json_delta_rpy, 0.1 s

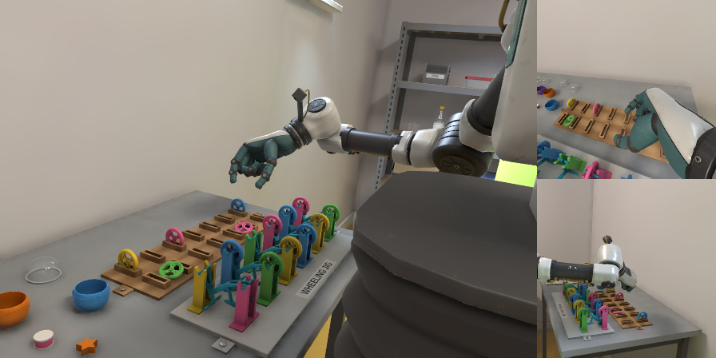R 490 -344 128, -3 67 -74, 100 0 -4, 30, tips 15 15 125, 15 76 125, 6 44 74, -9 40 65, -21 39 59. Base. Camera 94 381 359, 41 -87 -26, -89 -45 10

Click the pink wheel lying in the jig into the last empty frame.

{"arm": {"position": {"x": 2.0, "y": -2.6, "z": 0.3}, "grip": 0.33}, "base": {"forward": -0.5, "left": 3.8, "turn_left": -0.2}}
